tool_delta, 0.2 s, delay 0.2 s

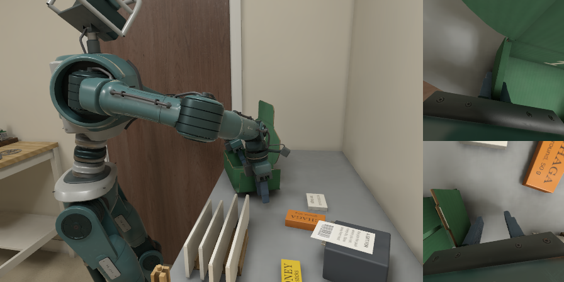R 145 398 802, 14 99 1, 11 -1 -99, 46. L 124 413 1159, 38 92 4, 11 0 -99, 9. Base. Camera 434, -1 26 97, 100 4 0

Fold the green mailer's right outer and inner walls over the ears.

R510466444500502500501 L498500508500501500499
